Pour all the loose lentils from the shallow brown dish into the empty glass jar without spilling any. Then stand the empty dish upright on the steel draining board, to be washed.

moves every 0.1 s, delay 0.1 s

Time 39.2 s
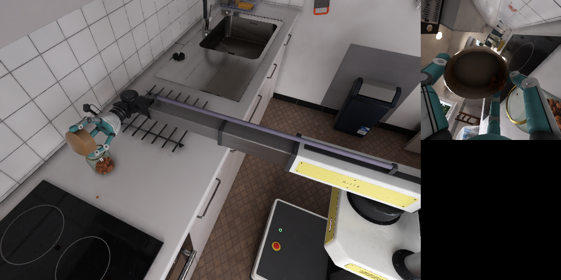C551 R396645362459497409498600497078t500418642i518523649m483523649e444647409

R500490499495500502500
R500490499495500502500
R500490499495500502500
R500490500495500502500
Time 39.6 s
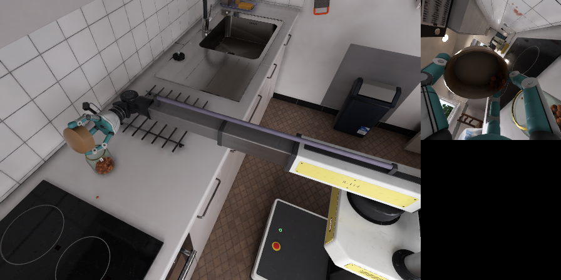C551 R396641361459490409496600491078t500418642i518523649m483523649e444647408

R500490500495500502500
R500490500496500502500
R500494500497500502500
hold
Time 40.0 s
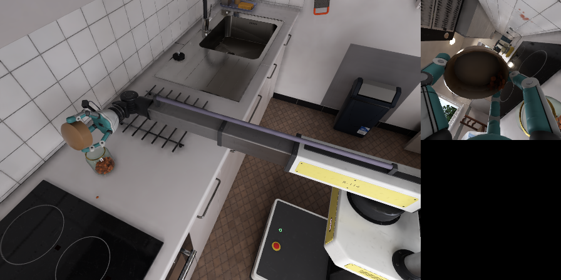C551 R396637361460483410493599485078t500418642i518523649m483523649e444647408

hold
hold
R500502500
R500509500e501509499
R500517500e501517499
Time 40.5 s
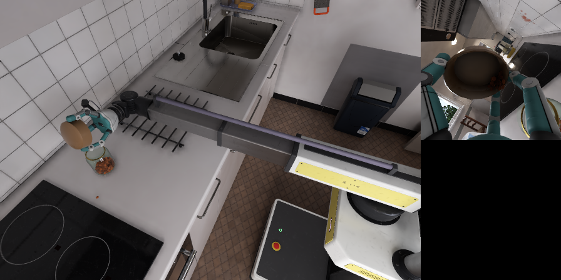C551 R396636361460482410492598484078t500418642i518523649m483523649e444647408

R500520500e501520500
R501517500e501517500
R501509500e501509500
hold
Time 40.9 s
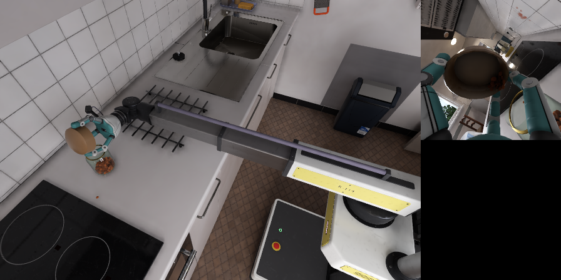C551 R396644361460482410492598484078t500418642i518523649m483523649e444655408

R500500500
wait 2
R500500499
R500500500500500500500t500509503m502492499
R502500504
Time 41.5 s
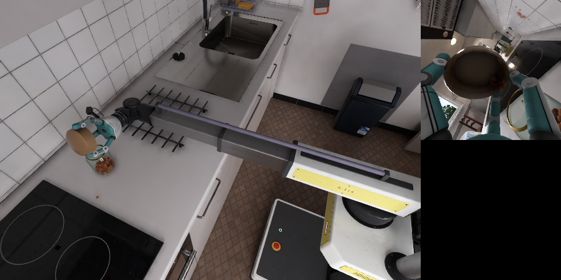C551 R396645361460482410492598484078t500418642i518523649m483523649e444656408

R504500508
R501499502
R497499494i498493499
R499500498
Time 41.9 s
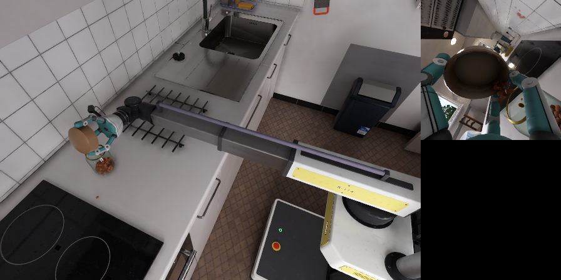C551 R397645363460482410492598484078t500418642i518523649m483523649e445656409

R503500506
R502500505
R499500498
R499500496
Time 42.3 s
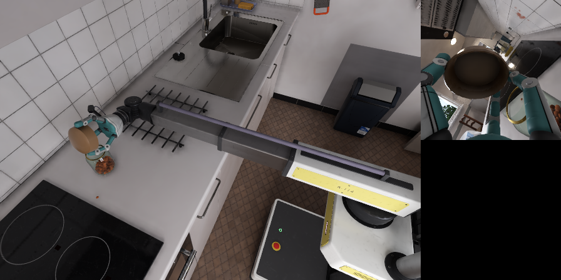C551 R397645363460482410492598484078t500418642i518523649m482523649e445656410

R500499498
R500495499498500501500
R500490500496500502500
R500488500495500502500
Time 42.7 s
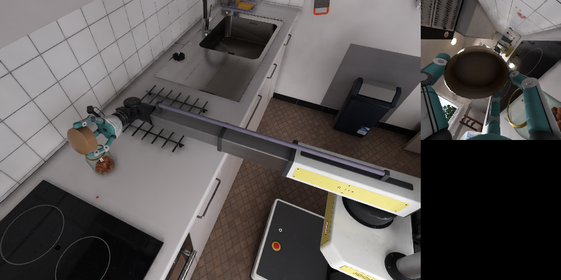C551 R396644362460481410492598483078t500418642i518523649m482523649e444656409

R500489499495500502500
R499489499495500502500
R500489500495500502500
R500493500
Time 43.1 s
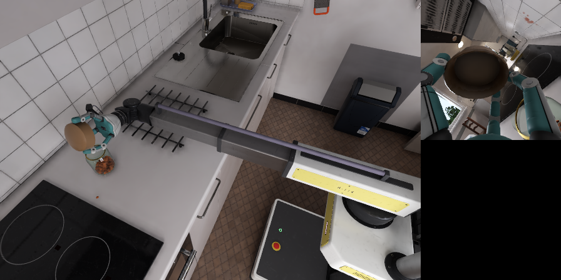C551 R396639362461473412489596475078t500418642i518523649m482523649e444656407

hold
hold
R500499500500500500500
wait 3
R501497500e501497500
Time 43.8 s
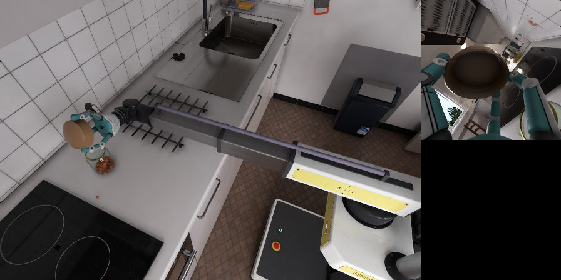C551 R396637362461470413488595472078t500418642i518523649m482523649e443656407

R501492500e501492500
R500486500e500486500
R500480500e500482500
R500475500e500478500
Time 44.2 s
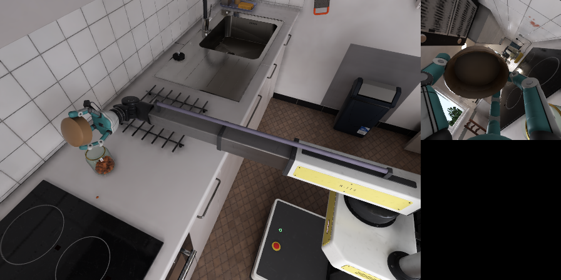C551 R396633362461470413488595473078t500418642i518523649m482523649e444652407

R501471500e500478499
R500471500e500478499
R500474500e500478500
R500475500e500478500
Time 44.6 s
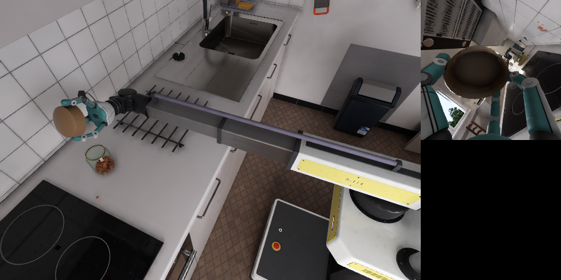C551 R396622362461468414487595471078t500418642i518523649m482523649e444642407

R500475500e500478500
R500476500e500478500
R500475500e500478500
R501475500e500478500
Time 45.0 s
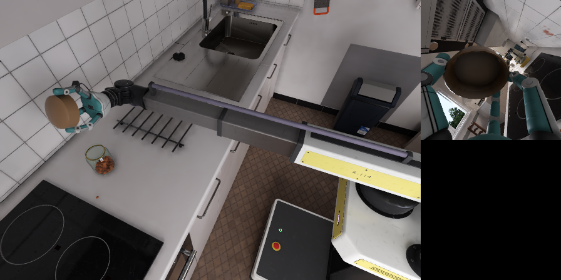C551 R396612362461469413487595471078t500418642i518523649m482523649e443632407

R501475500e500478500
R500475500e500478500
R500475501e500478500
R500475500e500478500
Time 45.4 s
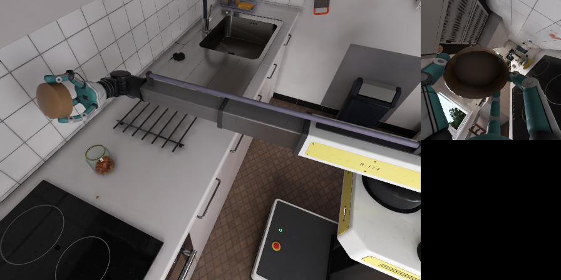C551 R396602362461468413487595471078t500418642i518523649m482523649e444622407

R500475500e500478500
R500477500e500478500
R500480500e501478501
R500485500e501483501
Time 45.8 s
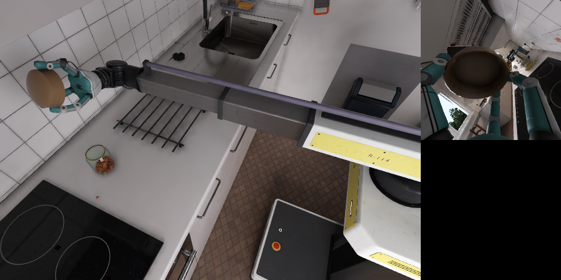C551 R396592362461469413487595472078t500418642i518523649m482523649e443612407

R500492500e501491500
R500498500
hold
hold
hold
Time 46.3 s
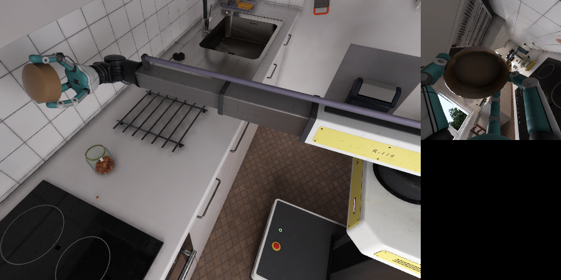C551 R396589362461470413488595473078t500418642i518523649m482523649e444608407

R503507506504502500500
R506515513509504500500
R509522520513505501500
R511528524516506501500
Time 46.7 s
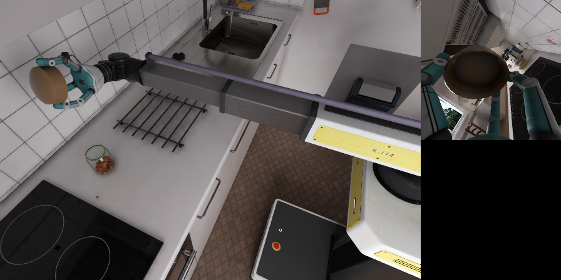C551 R398594366458477412486597482078t500418642i518523649m482523649e446608410

R513531528518507500500
R515532530518506500500
R515533532519505500500
R516533533519505499500
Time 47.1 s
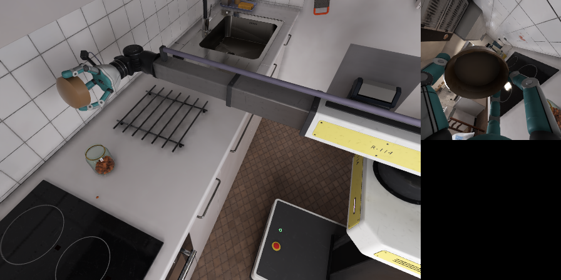C551 R403608378450500414485598509078t500418642i518523649m482523649e456608419

R518533535519505499500
R519532535519504499500
R520532537519504498500
R522531538518503498500
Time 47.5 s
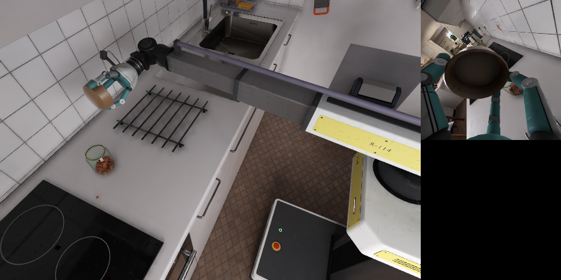C551 R411623394444525421487592537078t500418642i518523649m482523649e466608429

R523530539518503497500
R523529540518502497500
R524528540518501497500
R525526540517501496500
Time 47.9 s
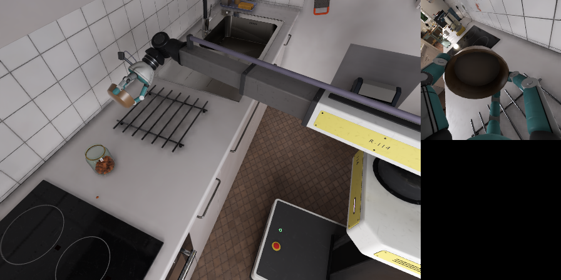C551 R420636412442546433492579561078t500418642i518523649m482523649e476608438

R526525540516501496500
R527523540516501496500
R528522540516500495500
R529521541516500495500
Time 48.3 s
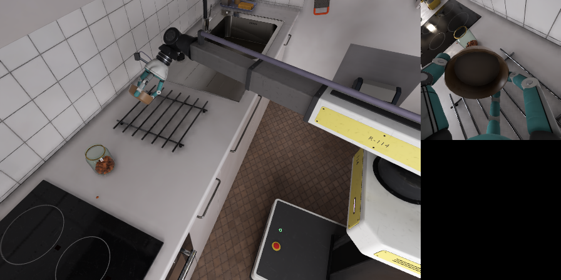C551 R432647430445564447497562579078t500418642i518523649m482523649e485608446

R530520541515500494500
R531518540515499494500
R531517540515499494500
R532516540514499493500
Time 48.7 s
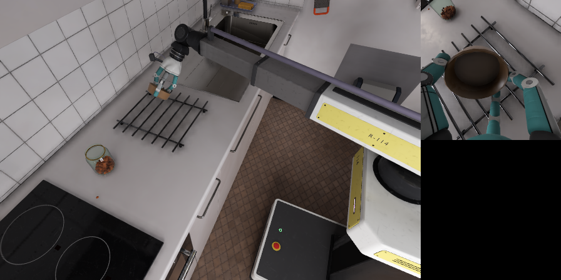C551 R445656448451579463500542591078t500418642i518523649m482523649e493608454

R533514540513498493500
R534513540513498493500
R535512540513498492500
R535510538513498492500
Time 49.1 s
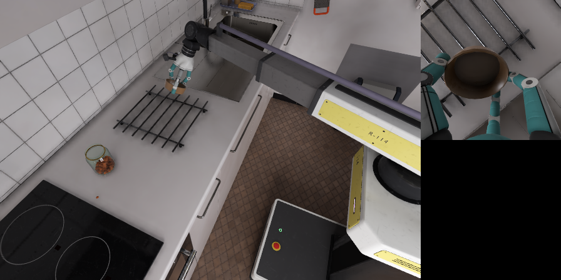C551 R460663467460589480501523597078t500418642i518523649m482523649e502608461

R536509538512498492500
R537507538512498491500
R538506538511498490500
R538505537511497490500
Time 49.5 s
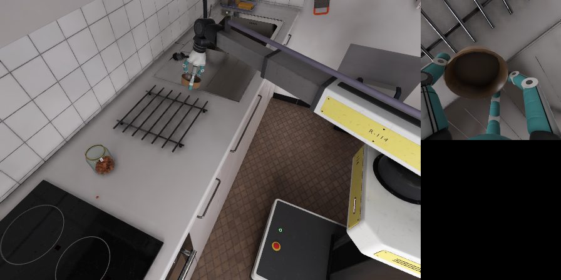C551 R476666484472596496499504600078t500418642i518523649m482523649e510607468

R539504537511497490500
R540503536510497490500
R540501535510497490500
R539500533509498490500
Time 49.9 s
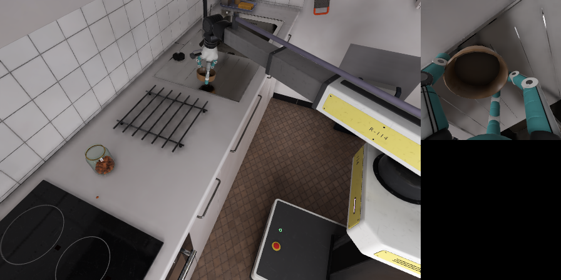C551 R494668501486599510494489599078t500418642i518523649m482523649e517607475

R532499525507498491500
R522498517505499494500
R511499508503499497500
hold
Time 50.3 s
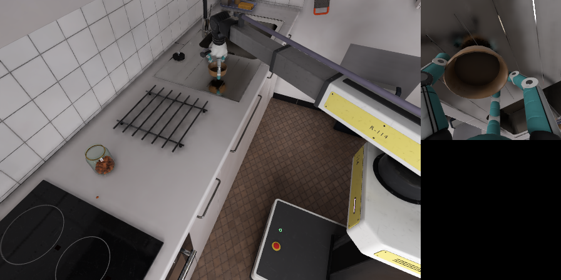C551 R506668511496598519490480598078t500418642i518523649m482523649e523607480

R500500500
hold
hold
R500505500e499505501
R500513500e499513501
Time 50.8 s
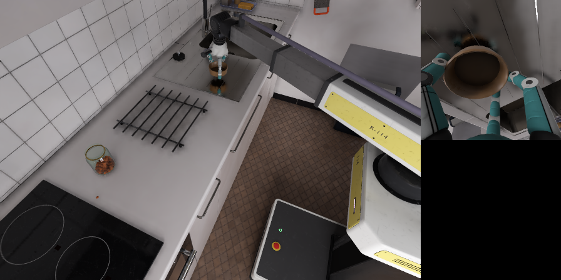C551 R507668512497598520489480597078t500418642i518523649m482523649e524608480

R500518500e499519501
R500518500e499519500
R500513499e499513500
hold
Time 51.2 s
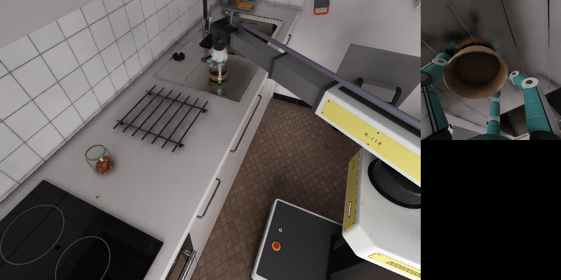C551 R507675512497598520489480597078t500418642i518523649m482523649e524614480

R500500500
hold
hold
hold
hold
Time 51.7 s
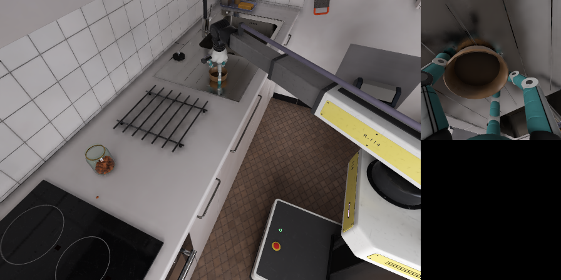C551 R507676512497598520489480597078t500418642i518523649m482523649e524616480

R500501500
R500502500
R500499500
R500499500
hold
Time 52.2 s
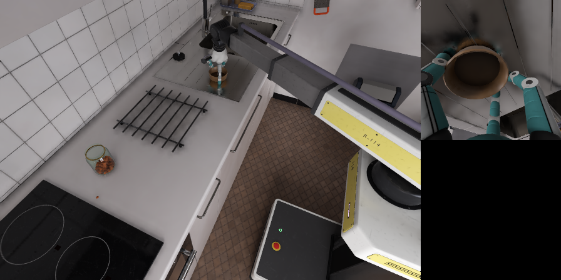C551 R507676512497598520489480597078t500418642i518523649m482523649e524616480

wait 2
Rt500505502i500497500m500496500
Rt500500501i506503501m494503501
Rt500491496
Rt500490496i506503501m494503501
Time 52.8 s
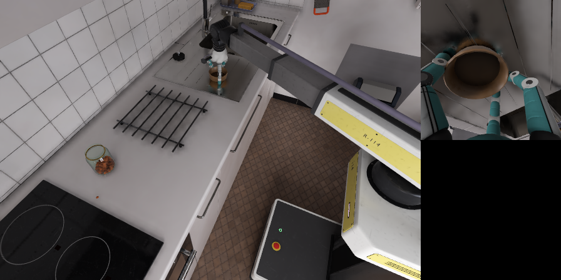C551 R507676512497598520489480597080t500417642i519524649m481524649e524616480

Rt500490495i505503500m495503500
Rt500494497i506497499m495497499
Rt500496498i506496499m494496499
Rt500499500i506496499m494496499
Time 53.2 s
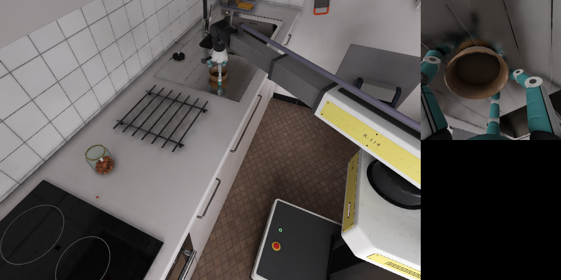C551 R507676512497598520489480597096t500407637i526527650m474527650e524616480

Rt500501501i506497499m494497499
Rt500501501i505498499m495498499
Rt500500501i504499499m496499499
Ri504501499m496500499
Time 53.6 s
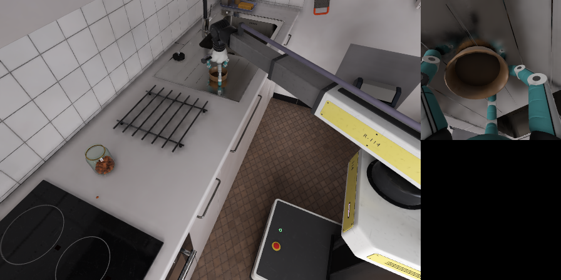C551 R507676512497598520489480597099t500406638i533521649m467521648e524616480

Rt500499500i504502499m496501499
Rt500498499i504502499m496502499
R500496500t500497499i505502499m496502499e500496500
R500490500m495502499e500490500
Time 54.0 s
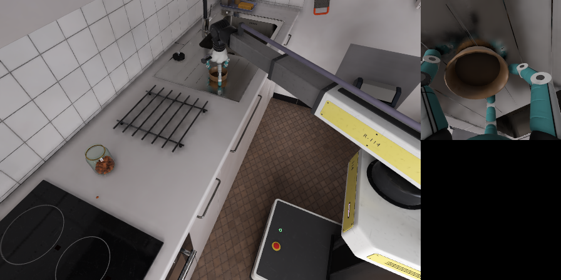C551 R507676512497598520489480597105t500405638i538523647m463522647e524616480

R500482500t500498499e500483500
R500476500t500497499i502501500m497501500e500479499
R500471500e500477497
R500472500t500498499i501500500e500478497
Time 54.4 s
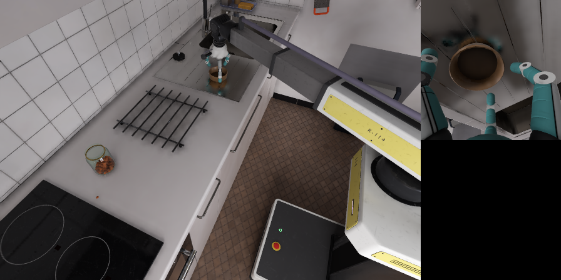C551 R507669512497598520489480597113t500401637i541524647m459524647e524609480

R500472500t500497498e500478499
R500472500t500496498e500478499
R500473500t500497499e500478499
R500473500t500497498e500478500
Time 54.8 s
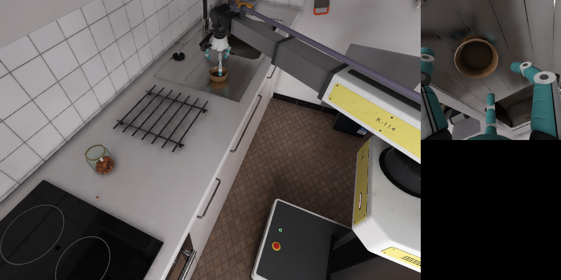C551 R507659512497598521490479597117t500397634i542524647m458524647e524599479

R500472500t500495497e500478499
R500474500t500495496e500478500
R500479500t500496497e500479502
R500488500t500495496e500488502
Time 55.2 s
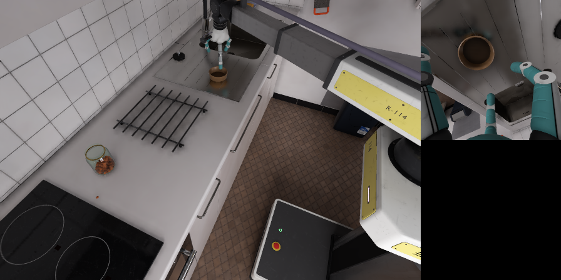C551 R507649512497598521489479597121t500392631i542524647m458524647e524589479

hold
Rt500496496
hold
Rt500499499
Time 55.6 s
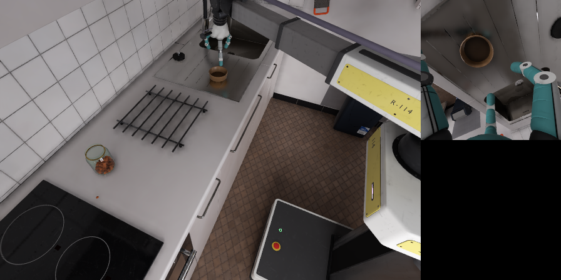C551 R506646512497598520489480597124t500387627i542524647m458524647e524586480

hold
hold
hold
hold
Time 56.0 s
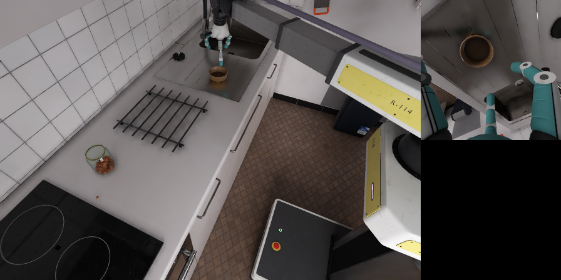C551 R507646512497598520489480597125t500386626i542524647m458524647e524586480

hold
hold
hold
hold
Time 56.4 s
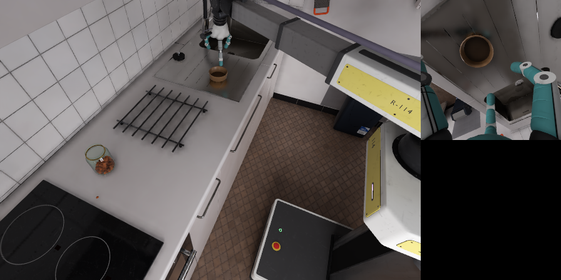C551 R507646512497598520489480597125t500386626i542524647m458524647e524586480

done
